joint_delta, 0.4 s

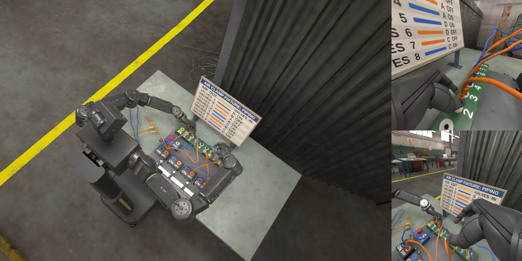R joints 41 113 -33 98 151 -71 -13, 372 -421 435, -15 55 -82, 97 26 0, 14, tips 12 21 104, 13 58 105, 5 36 62, -8 34 56, -18 32 50. L joints 68 -1 -101 53 135 -26 -11, 502 -205 85, -46 -54 -71, -74 67 -2, 2, tips 13 -29 104, 13 -50 105, 6 -38 53, -8 -36 47, -18 -35 42. Torso joints 847. Base. Camera -120 -539 1652, 38 19 -90, 62 -78 10

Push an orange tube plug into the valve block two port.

R500500500500500500500501t500500500i500500500m500500500r500501499l500500500 L500500500500500500501498t502474488i505526487m500500500r500500500l500500500
